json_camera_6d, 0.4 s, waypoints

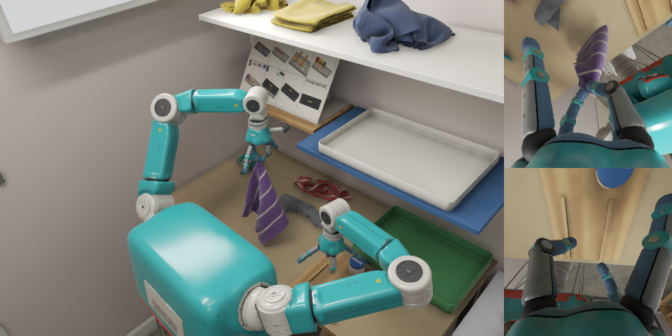R 246 297 1303, 4 79 61, 1 61 -79, 47, tips 0 -30 123, 96 0 109, 0 30 123, -96 0 108. L 29 -30 1368, 8 81 58, 76 33 -56, 0, tips 0 6 122, 83 0 119, 0 -7 122, -75 0 122. Base. Camera 1153, -8 -80 -59
{"right": {"position": [0.246, 0.297, 1.303], "rotation": [0.999, -0.040, -0.020, 0.008, 0.609, -0.793], "gripper": 0.047, "thumb": [0.000, -0.030, 0.123], "index": [0.096, 0.000, 0.109], "middle": [0.000, 0.030, 0.123], "ring": [-0.096, 0.000, 0.108]}, "left": {"position": [0.029, -0.030, 1.368], "rotation": [0.646, -0.487, 0.588, 0.760, 0.329, -0.561], "gripper": 0.000, "thumb": [0.000, 0.006, 0.122], "index": [0.083, 0.000, 0.119], "middle": [0.000, -0.007, 0.122], "ring": [-0.075, 0.000, 0.122]}, "base": [0.000, 0.000, 0.000]}

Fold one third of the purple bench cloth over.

{"right": {"position": [0.233, 0.283, 1.309], "rotation": [0.996, 0.082, -0.046, -0.088, 0.652, -0.754], "gripper": 0.038, "thumb": [0.000, -0.029, 0.123], "index": [0.096, 0.000, 0.108], "middle": [0.000, 0.028, 0.123], "ring": [-0.096, 0.000, 0.108]}, "left": {"position": [0.031, -0.031, 1.369], "rotation": [0.412, -0.557, 0.722, 0.908, 0.180, -0.379], "gripper": 0.000, "thumb": [0.000, -0.009, 0.112], "index": [0.085, 0.000, 0.117], "middle": [0.000, 0.012, 0.108], "ring": [-0.076, 0.000, 0.122]}, "base": [0.000, 0.000, 0.000]}
